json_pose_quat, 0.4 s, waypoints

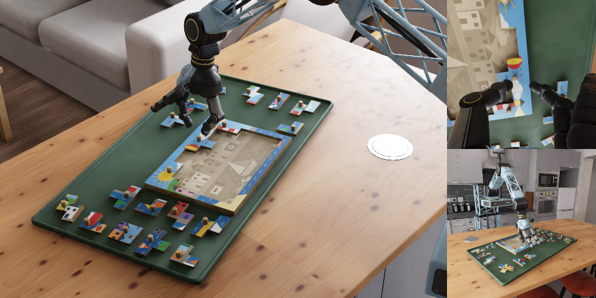R 877 -274 69, 9 9 -99, 98 -19 7, 33, tips 0 -30 176, 30 121 160, 0 26 179, -30 121 160. Base. Camera 72 1161 1160, 37 -73 -58, -90 -44 -3
{"arm": {"position": [0.877, -0.274, 0.069], "rotation": [0.007, -0.769, -0.636, -0.065], "gripper": 0.033, "thumb": [0.000, -0.030, 0.176], "index": [0.030, 0.121, 0.160], "middle": [0.000, 0.026, 0.179], "ring": [-0.030, 0.121, 0.160]}, "base": [0.000, 0.000, 0.000]}

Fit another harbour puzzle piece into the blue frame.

{"arm": {"position": [0.959, -0.330, 0.071], "rotation": [-0.076, -0.579, -0.812, 0.010], "gripper": 0.032, "thumb": [0.000, -0.029, 0.176], "index": [0.030, 0.125, 0.157], "ring": [-0.030, 0.124, 0.157]}}
